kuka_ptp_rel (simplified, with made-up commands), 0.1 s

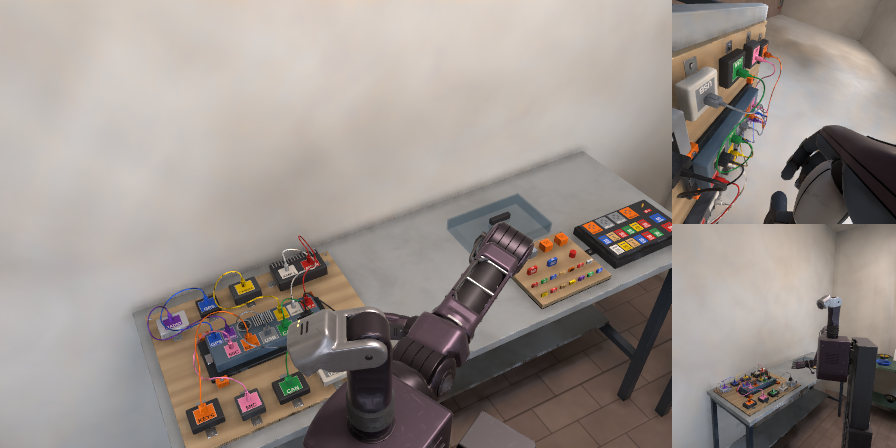R joints -5 101 -67 122 94 61 -90, 344 -382 170, 83 -40 -38, 50 85 18, 6, tips 14 26 91, 15 53 92, 6 36 62, -8 34 56, -18 33 50. Torso joints 775. Base. Camera -255 376 1311, 51 -56 -65, -77 -63 -6

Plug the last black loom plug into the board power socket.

PTP_REL {A1 0.03, A2 0.53, A3 -0.07, A4 0.46, A5 0.13, A6 0.13, A7 0.05}
GRIP(17.9)
SET_thumb({thumb_x -0.5, thumb_y -8.0, thumb_z 0.5})
SET_index({index_x -1.0, index_y 9.1, index_z 0.5})
